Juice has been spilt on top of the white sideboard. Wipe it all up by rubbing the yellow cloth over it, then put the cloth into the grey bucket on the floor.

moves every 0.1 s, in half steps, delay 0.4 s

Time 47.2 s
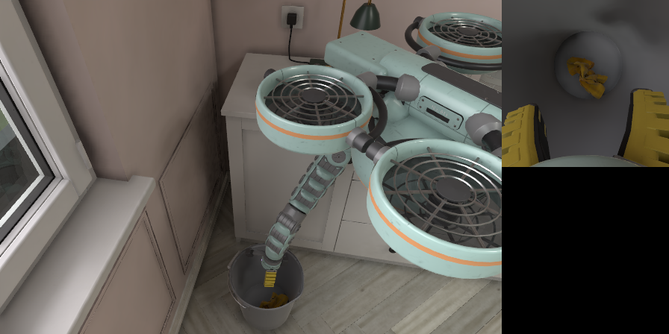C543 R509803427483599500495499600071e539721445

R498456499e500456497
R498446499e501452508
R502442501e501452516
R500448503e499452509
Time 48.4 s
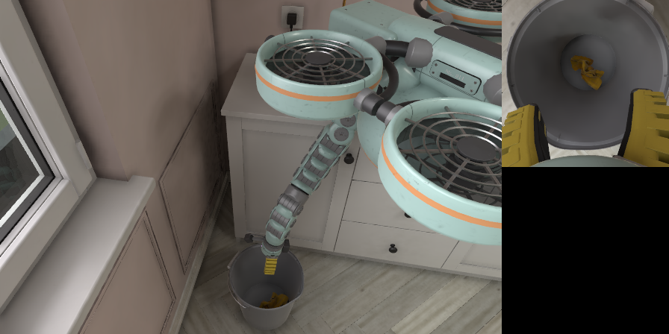C543 R509780427483599500495499600071e539701447

hold
hold
hold
hold
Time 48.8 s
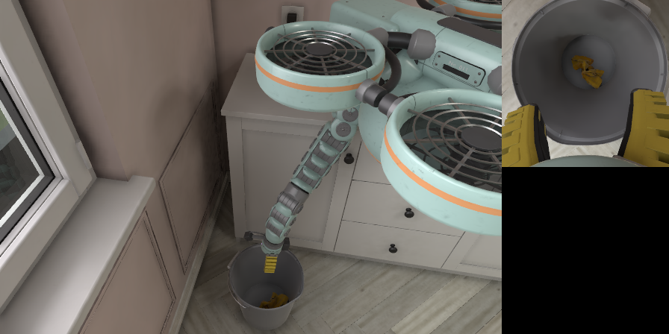C543 R509778427483599500495499600071e539696445

hold
hold
hold
hold
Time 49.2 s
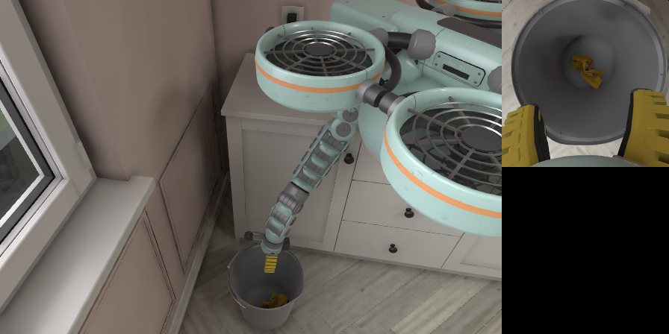C543 R509778427483599500495499600071e539696445

hold
hold
hold
hold
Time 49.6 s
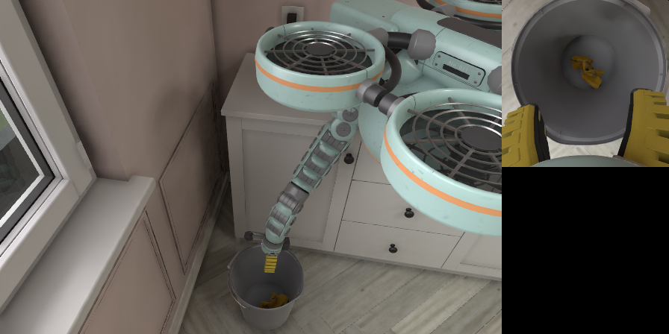C543 R509778427483599500495499600071e539696445

hold
hold
hold
hold
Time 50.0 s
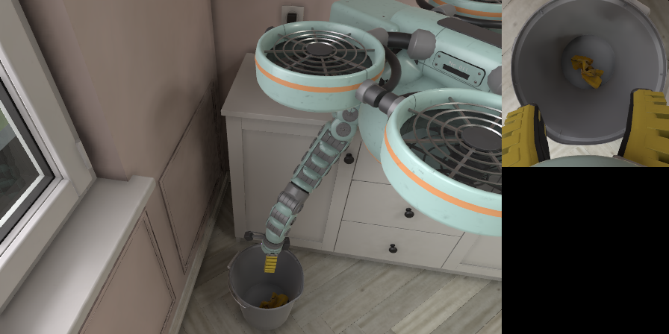C543 R509778427483599500495499600071e539696445

hold
hold
hold
hold
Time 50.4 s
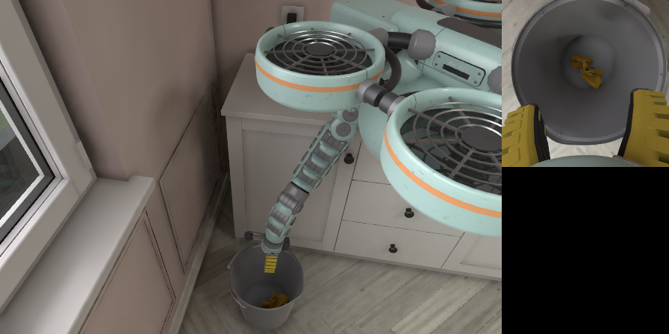C543 R509778427483599500495499600071e539696445

done
